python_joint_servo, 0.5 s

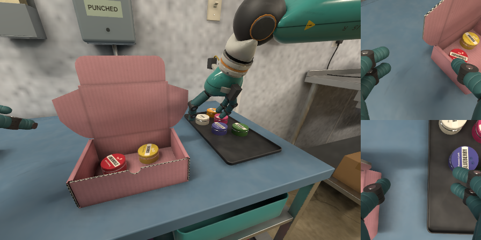R joints 69 66 -60 116 -127 72 -27, 529 -209 106, 49 5 -87, 10 -100 0, 79, tips 0 -49 145, 12 48 146, -12 47 146. L joints 30 68 -21 125 -119 43 -78, 499 197 158, 62 -54 -57, -65 -76 0, 79, tips 0 49 145, 12 -48 147, -12 -48 147. Torso joints 462. Base. Head -17 25. Camera 195 -27 262, 87 -26 -42, -29 -96 0
right.servo_j([1.198, 1.148, -1.049, 2.026, -2.223, 1.261, -0.465])
right.gripper.move(0.079)
right.move_thumb(0.000, -0.049, 0.145)
right.move_index(0.012, 0.048, 0.146)
right.move_middle(-0.012, 0.047, 0.146)
left.servo_j([0.515, 1.191, -0.361, 2.174, -2.084, 0.755, -1.368])
left.gripper.move(0.079)
left.move_thumb(0.000, 0.049, 0.145)
left.move_index(0.012, -0.048, 0.147)
left.move_middle(-0.012, -0.048, 0.147)
torso.move(0.462)
base.move(0.000, 0.000, 0.000)
head.move(-0.295, 0.437)

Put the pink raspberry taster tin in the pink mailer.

right.servo_j([1.207, 1.198, -1.030, 1.619, -1.934, 1.016, -1.054])
right.gripper.move(0.080)
right.move_middle(-0.012, 0.048, 0.146)
left.servo_j([0.516, 1.191, -0.361, 2.175, -2.085, 0.756, -1.367])
